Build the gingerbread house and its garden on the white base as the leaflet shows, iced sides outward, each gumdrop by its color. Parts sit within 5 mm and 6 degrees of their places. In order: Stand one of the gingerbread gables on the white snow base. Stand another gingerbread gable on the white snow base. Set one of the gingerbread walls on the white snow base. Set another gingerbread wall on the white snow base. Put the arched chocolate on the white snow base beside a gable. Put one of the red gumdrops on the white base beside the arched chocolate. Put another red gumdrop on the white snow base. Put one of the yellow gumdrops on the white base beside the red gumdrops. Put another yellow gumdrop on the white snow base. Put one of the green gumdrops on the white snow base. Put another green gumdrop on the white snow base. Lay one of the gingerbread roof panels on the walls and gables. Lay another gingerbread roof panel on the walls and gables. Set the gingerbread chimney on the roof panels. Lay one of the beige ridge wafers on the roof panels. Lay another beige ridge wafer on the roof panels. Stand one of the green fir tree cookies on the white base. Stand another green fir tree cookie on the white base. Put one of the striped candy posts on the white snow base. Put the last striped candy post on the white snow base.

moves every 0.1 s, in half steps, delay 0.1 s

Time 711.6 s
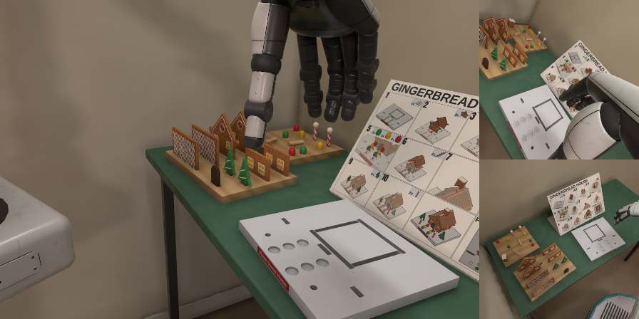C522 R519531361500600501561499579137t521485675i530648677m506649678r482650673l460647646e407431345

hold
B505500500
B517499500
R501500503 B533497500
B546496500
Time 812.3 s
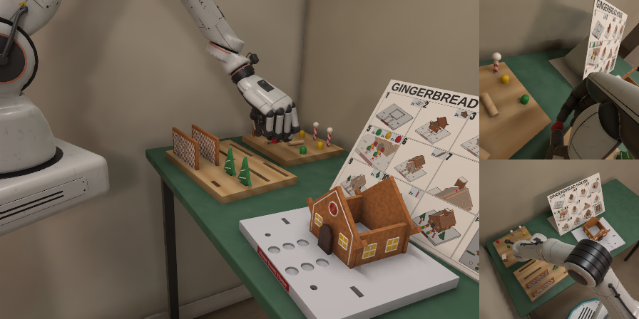C522 R527585487509599511581499442004t524546655i526582657m509562599r486558588l470557580e440450438

R480498392498506499500
R484500394500514500500
R487500393500526500500
R488500393498534499500
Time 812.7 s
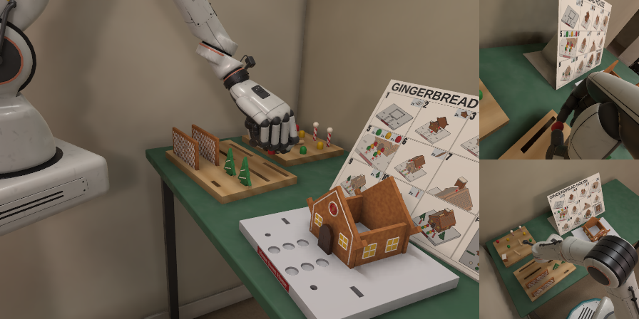C522 R523584464510599511577500436004t524546655i526582657m509562599r486558588l470557580e437444428

R490502394498540499500
R494502395498544499500
R497500392497546501500
R501500394497544501500
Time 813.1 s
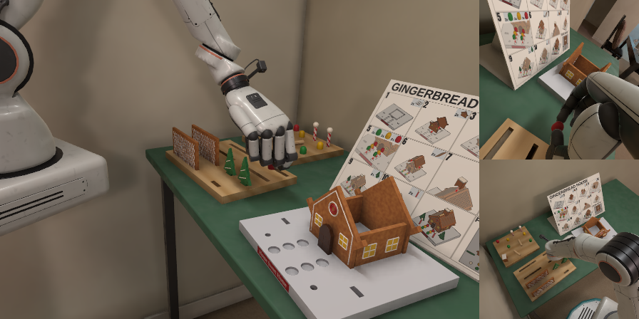C522 R522585440513599508554500416004t524546655i526582657m509562599r486558588l470557580e439442422

R505500395497542501500
R509500395497536501500
R514498394497528501500
R517498397497518501500
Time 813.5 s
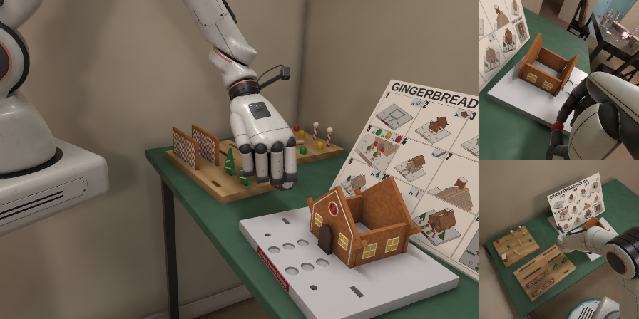C522 R524585416513599504528500404004t524546655i526582657m509562599r486558588l470557580e442442415

R522500401
R525504409
R525510420
R522518440
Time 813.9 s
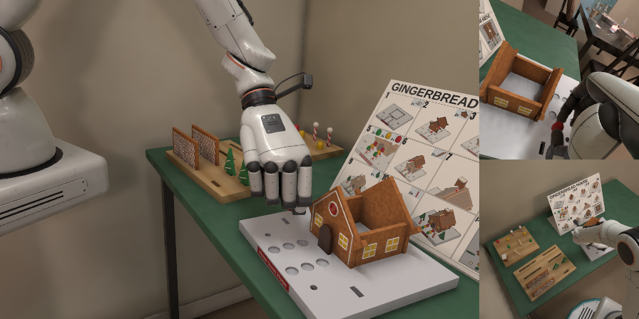C522 R529586395513599504523501403004t524546655i526582657m509562599r486558588l470557580e446443408

R517528466
R510534485
R504530495
R500518500
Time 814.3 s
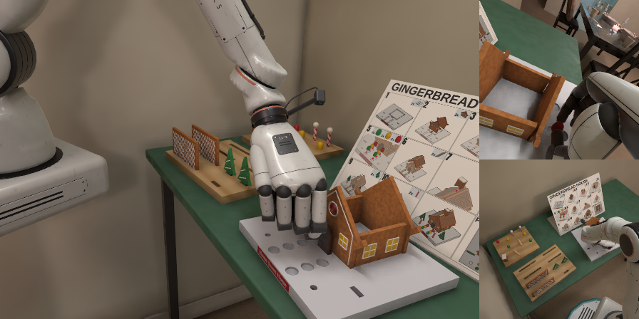C522 R532593388513599503523500403004t524546655i526582657m509562599r486558588l470557580e452446407

hold
hold
hold
hold
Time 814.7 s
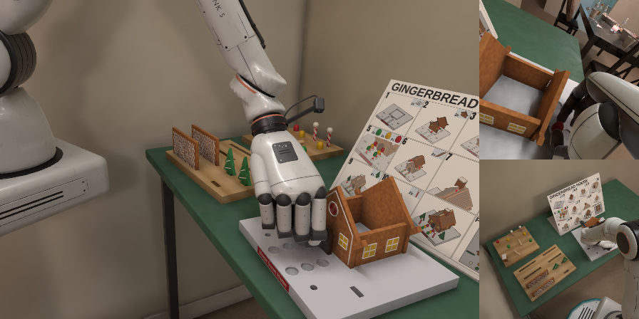C522 R532594388513599502522499403004t524546655i526582657m509562599r486558588l470557580e453447407

R500502500
R501506498
R501506498
R500504500
hold
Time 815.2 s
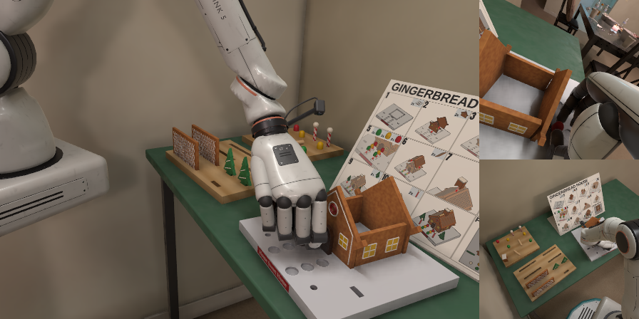C522 R532595388513599502522499403004t524546655i526582657m509562599r486558588l470557580e454448407

R498502499
R498502499
R498504499
hold
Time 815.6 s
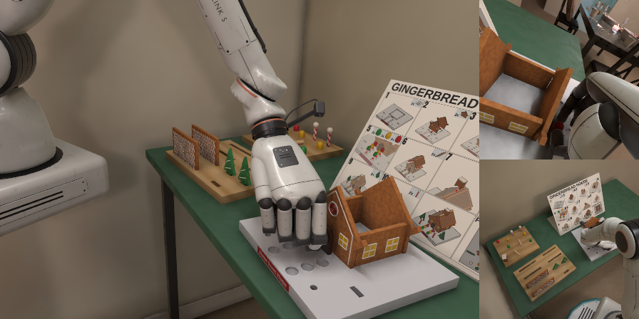C522 R532596388513599502522499403004t524546655i526582656m509562599r486558588l470557580e454448407

R500502500
R500502500
R498498499
hold
